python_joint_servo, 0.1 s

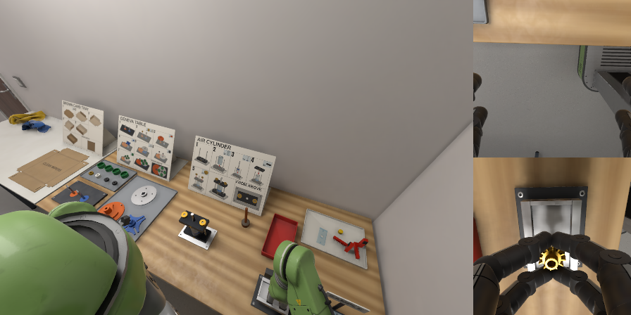R joints -39 -49 73 87 122 145 -19, 293 -27 90, 0 0 -100, -100 0 0, 0, tips 19 -6 146, 18 6 146, -18 7 146, -18 -7 146. L joints 74 -62 93 87 75 -165 91, 153 445 170, 0 0 -100, 0 -100 0, 126, tips 18 74 147, 18 -74 147, -18 -74 147, -18 74 147. Torso joints 776. Base. Camera 108 34 781, 69 30 -66, 40 -92 0
right.servo_j([-0.678, -0.858, 1.278, 1.524, 2.131, 2.531, -0.333])
right.gripper.move(0.000)
right.move_thumb(0.019, -0.006, 0.146)
right.move_index(0.018, 0.006, 0.146)
right.move_middle(-0.018, 0.007, 0.146)
right.move_ring(-0.018, -0.007, 0.146)
left.servo_j([1.287, -1.075, 1.627, 1.514, 1.314, -2.880, 1.597])
left.gripper.move(0.126)
left.move_thumb(0.018, 0.074, 0.147)
left.move_index(0.018, -0.074, 0.147)
left.move_middle(-0.018, -0.074, 0.147)
left.move_ring(-0.018, 0.074, 0.147)
torso.move(0.776)
base.move(0.000, 0.000, 0.000)

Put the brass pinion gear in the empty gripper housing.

right.servo_j([-0.680, -0.850, 1.262, 1.528, 2.140, 2.520, -0.322])
right.move_thumb(0.019, -0.001, 0.144)
right.move_index(0.018, -0.001, 0.143)
right.move_middle(-0.018, -0.001, 0.142)
right.move_ring(-0.018, 0.000, 0.143)
